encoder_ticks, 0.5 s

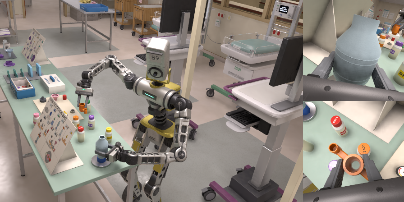R joints 65 110 -67 126 -71 52 -22, 354 -372 168, 47 32 -82, 57 -82 0, 40. L joints 30 25 -37 86 -68 46 -74, 504 -6 94, 24 -97 -9, -97 -24 0, 70. Torso joints 415. Base. Camera 1434 1038 1159, -70 -54 -46, -65 76 10
2791,3300,1289,3486,1237,2639,1799,40,2391,2327,1630,3030,1272,2576,1204,70,415,0,0,2048

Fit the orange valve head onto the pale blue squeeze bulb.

2777,3041,1447,3570,1018,2783,2196,0,2391,2327,1631,3030,1272,2576,1204,60,415,0,0,2048
